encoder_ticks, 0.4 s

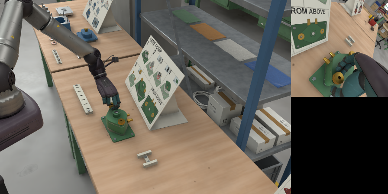R joints -42 70 -44 95 13 43 106, 504 -28 84, 0 1 -100, -18 -98 0, 35, tips 15 21 124, 23 73 126, 6 67 124, -10 40 66, -21 39 59. Torso joints 805. Base. Camera -227 -866 927, 61 53 -59, 66 -75 1
1566,2847,1549,3126,2197,2535,3255,35,15,21,124,23,73,126,6,67,124,-10,40,66,-21,39,59,805,0,0,2048

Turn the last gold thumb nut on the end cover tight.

1587,2771,1596,3362,1953,1947,2907,38,15,21,124,23,73,126,7,74,125,-10,40,66,-21,39,59,805,0,0,2048
